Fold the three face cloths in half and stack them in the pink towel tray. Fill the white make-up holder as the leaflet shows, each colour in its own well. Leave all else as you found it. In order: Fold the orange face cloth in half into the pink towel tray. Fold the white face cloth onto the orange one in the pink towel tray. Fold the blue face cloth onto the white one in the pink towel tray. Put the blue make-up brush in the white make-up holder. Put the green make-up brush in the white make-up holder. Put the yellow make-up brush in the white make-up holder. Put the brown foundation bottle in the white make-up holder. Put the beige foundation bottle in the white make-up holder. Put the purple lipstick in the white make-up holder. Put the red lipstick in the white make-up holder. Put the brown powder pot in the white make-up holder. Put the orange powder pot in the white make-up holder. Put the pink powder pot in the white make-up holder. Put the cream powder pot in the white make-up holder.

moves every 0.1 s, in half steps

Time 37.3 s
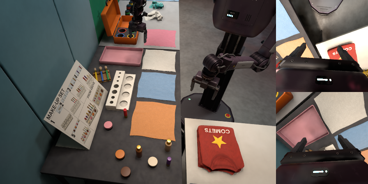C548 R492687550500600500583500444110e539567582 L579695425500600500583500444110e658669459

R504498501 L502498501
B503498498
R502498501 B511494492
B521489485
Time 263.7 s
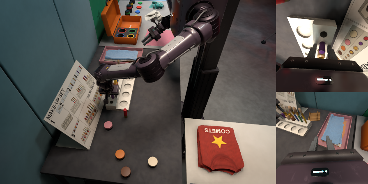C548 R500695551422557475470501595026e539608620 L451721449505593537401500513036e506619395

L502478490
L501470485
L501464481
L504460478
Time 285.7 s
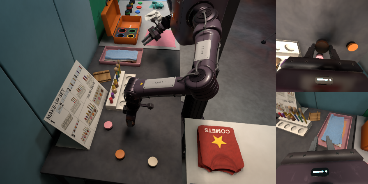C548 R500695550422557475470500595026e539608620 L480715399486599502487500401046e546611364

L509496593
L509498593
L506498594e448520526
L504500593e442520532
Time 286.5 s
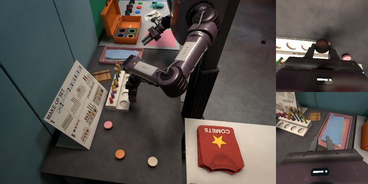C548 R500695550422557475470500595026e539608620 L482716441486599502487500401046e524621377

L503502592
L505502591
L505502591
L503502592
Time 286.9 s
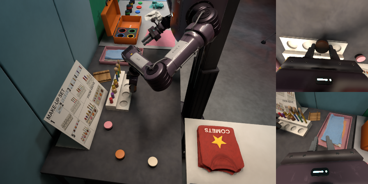C548 R500695551422557475470500595026e539608620 L482717462486599502487500401046e512628392

L499502591e454516581
L494500592
L489500590
L481500589
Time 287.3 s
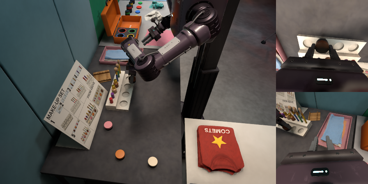C548 R500695551422557475470501595026e539608620 L480717483486599502487500401046e503632411

L474502582
L477510562
L486520539
L494524517
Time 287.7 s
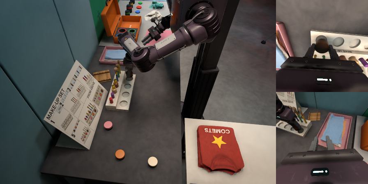C548 R500695551422557475470501595026e539608620 L475720497487599501487500401046e500633426

L499526504
L501524498
L503520499
L503514499
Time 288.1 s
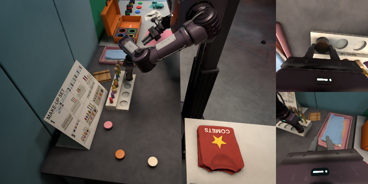C548 R500695550422557475470501595026e539608620 L475726498486599502487500401046e501636427

L503508499
hold
hold
hold
L503498499
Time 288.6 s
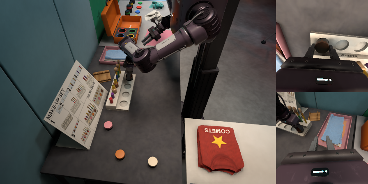C548 R500695551422557475470501595026e539608620 L475727498486599502487500401046e502636427

hold
hold
L503498497
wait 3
L501500496
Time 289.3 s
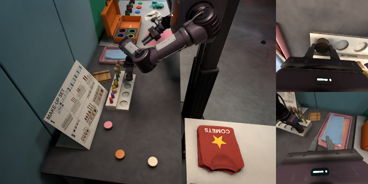C548 R500695551422557475470501595026e539608620 L475727497486599502487500401046e502636427

L502500494
L502500494
L503502497e496494505
L503504499
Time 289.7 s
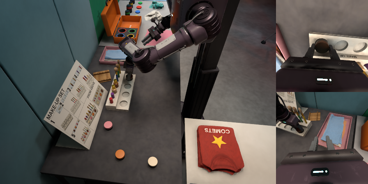C548 R500695551422557475470501595026e539608620 L475728497486599502487500401046e501636427

L503506499
L503504499
hold
hold
L501502498
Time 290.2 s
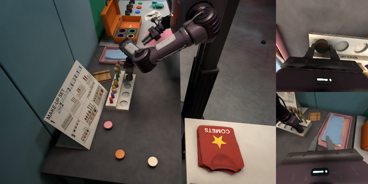C548 R500695551422557475470501595026e539608620 L475728497486599502487500401046e501636427

L503506499
L503506499
L503504499
L503502499
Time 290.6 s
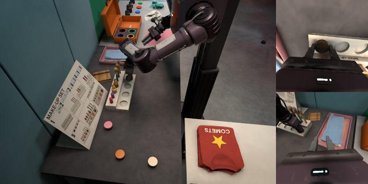C548 R500695551422557475470501595026e539608620 L475730497486599502487500401046e502636427

hold
hold
L503500499500500500515
hold
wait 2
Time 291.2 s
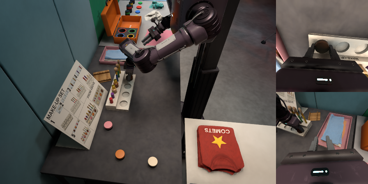C548 R500695551422557475470501595026e539608620 L475730497486599502487500401055e502636427

hold
hold
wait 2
L503494499
L503486499
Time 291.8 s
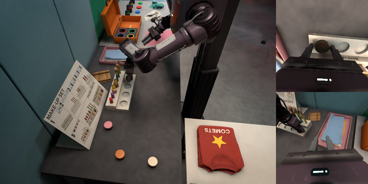C548 R500695551422557475470501595026e539608620 L475729497486599502487500401061e502636427

L503476497
L506466496
L508458495
L509458482
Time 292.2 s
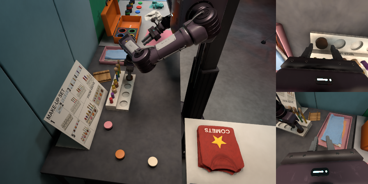C548 R500695551422557475470501595026e539608620 L476722496486599502487500401061e501634425

L505466451
L504478418
L503486403e516480416
L502490401
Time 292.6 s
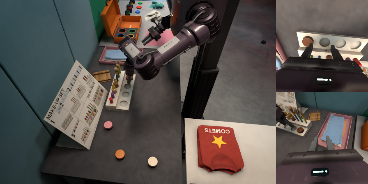C548 R500695550422557475470501595026e539608620 L477717478486599502487500401061e503631410

L501494403
L501494403
L501494403
L502494401e545472429
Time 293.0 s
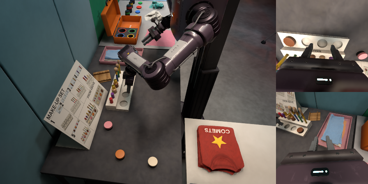C548 R500695551422557475470501595026e539608620 L477716457486599502487500401061e512627391

L500494400e547470434
L500494400e550470439
L500496400
L497496403500502500500
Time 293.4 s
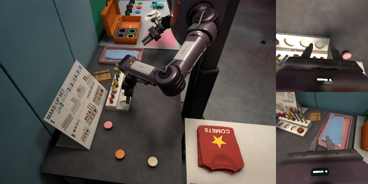C548 R500695550422557475470501595026e539608620 L476715434486599502487500401061e524620377

L495498402
L493500402
L493500402
L493500402
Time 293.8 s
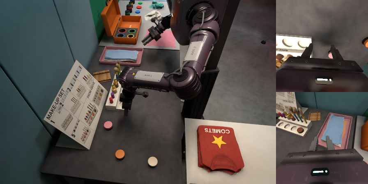C548 R500695550422557475470500595026e539608620 L474715413486599502486500401061e535615369

L492502404
L491502403e526484486
L491502403e519484490
L491502403e516484491
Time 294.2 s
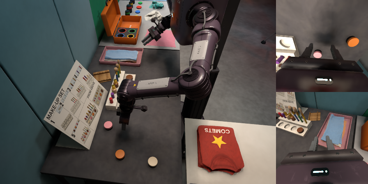C548 R500695550422557475470500595026e539608620 L472716391486599502486500401061e542612365

L491500403
L491500403
L491502403
L492504406
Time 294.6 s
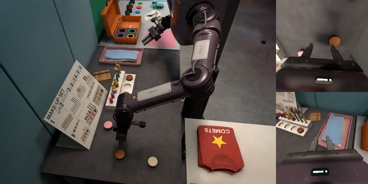C548 R500695550422557475470500595026e539608620 L470716369486599502486500401061e544610364

L491510418
L492518435
L494526464
L495528490
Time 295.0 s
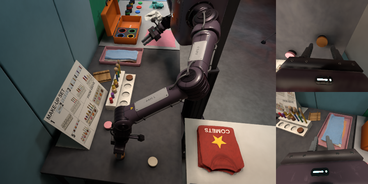C548 R500695550422557475470500595026e539608620 L468721357486599502486501401061e540613366

L497520501
L501510503
L501504503
hold
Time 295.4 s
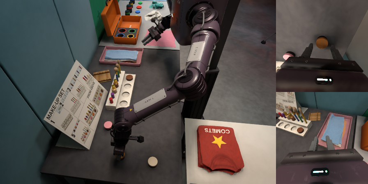C548 R500695550422557475470500595026e539608620 L467724357486599502486500401061e539615367

hold
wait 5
L501502503
L501506503
L501512503
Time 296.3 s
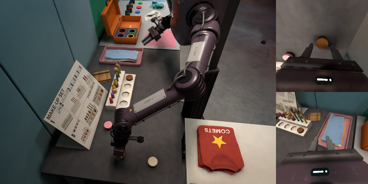C548 R500695550422557475470500595026e539608620 L467725357486599502487500401061e538615367

L501518503
L499520502
L499520502499498502500
L502518501
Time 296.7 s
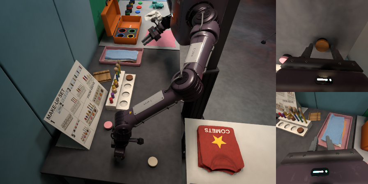C548 R500695550422557475470500595026e539608620 L467730357486599502487500401061e537618369

L499514502
L499508502
L502504501
hold
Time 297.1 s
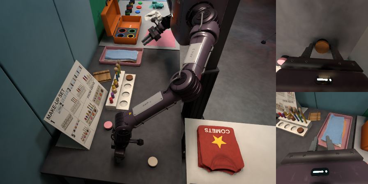C548 R500695550422557475470500595026e539608620 L466732357486599502487500401061e536619370

hold
L502498501
hold
L502498501500500500496
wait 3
L501498503500500500496
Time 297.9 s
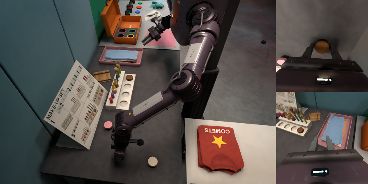C548 R500695550422557475470500595026e539608620 L467732357486599502487500401057e536619370

L501498503500500500496
L502498501500500500496
L502498501500500500496
L502498501500500500496
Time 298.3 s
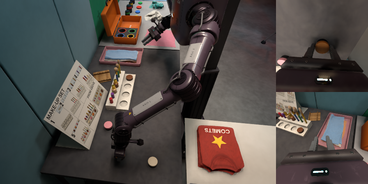C548 R500695550422557475470500595026e539608620 L467732357486599502487500401050e536619370

hold
L502498501500500500496
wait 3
L502492501
L502486501
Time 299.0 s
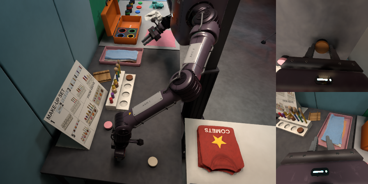C548 R500695550422557475470500595026e539608620 L467732358486599502487500401047e536619369

L502474501
L501462503
L502452507e510472489
L505450517
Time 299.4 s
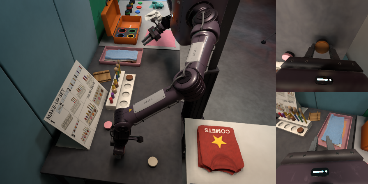C548 R500695550422557475470500595026e539608620 L467724358486599502487500401047e538615367

L508460543
L511476570
L513486586
L514494590
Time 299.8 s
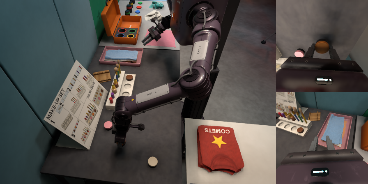C548 R500695550422557475470500595026e539608620 L468718372486599502487500401047e542612365

L515498588
L514498590
L514498590e483502506
L515498588
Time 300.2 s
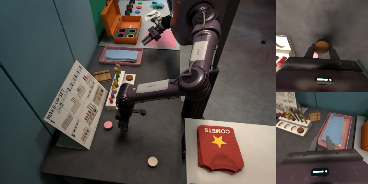C548 R500695550422557475470500595026e539608620 L471718391486599502488500401047e541613366

L512496590
L515498588
L513498588
L515498588
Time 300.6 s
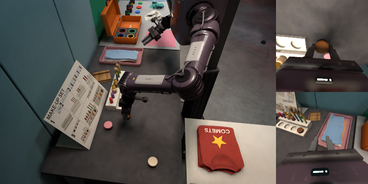C548 R500695550422557475470500595026e539608620 L474718411486599502487500401047e536616369

L515496588
L513496588e456514529
L513498588
L513498588
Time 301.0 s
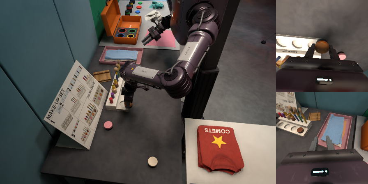C548 R500695550422557475470500595026e539608620 L476717431486599502488500401047e527620375

L515498588
L510498589
L506498587
L500498587e447518564
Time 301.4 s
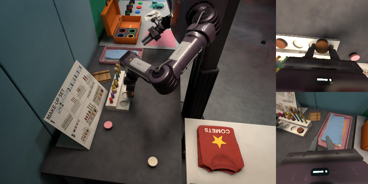C548 R500695551422557475470500595026e539608620 L478717451486599502487500401047e517626385

L492498586
L486498586
L482502585
L480508578
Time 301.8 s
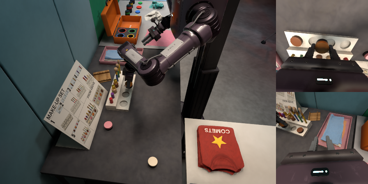C548 R500695551422557475470501595026e539608620 L475717471486599501487500401047e506630402

L487514553
L496520522
L501524504
L501524498
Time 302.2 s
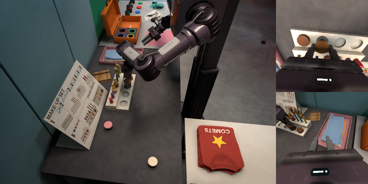C548 R500695551422557475470501595026e539608620 L473722479486599501487500401047e504633409

L501522498
L503520499
L503514499
L503506499
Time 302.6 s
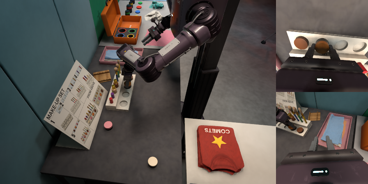C548 R500695551422557475470501595026e539608620 L473727478486599502487500401047e505635410

Le494494504
hold
hold
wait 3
L501500496
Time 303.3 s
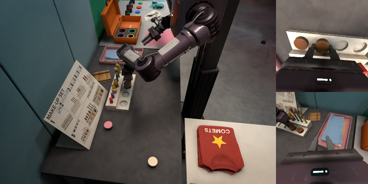C548 R500695551422557475470501595026e539608620 L473727478486599502487500401047e505634410

hold
hold
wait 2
L501498498
L501500498
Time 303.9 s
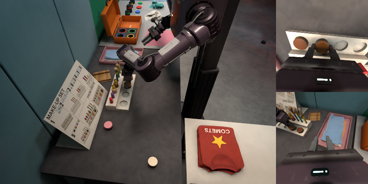C548 R500695551422557475470501595026e539608620 L473727478486599502487500401047e505634410

L501504498
L503506499
L503506499
hold
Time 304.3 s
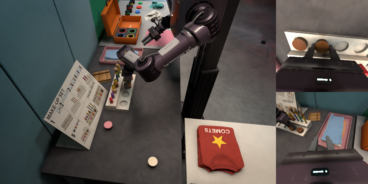C548 R500695551422557475470501595026e539608620 L473729478486599502487500401047e505634410

hold
hold
L503502499
L503506499
L503506499
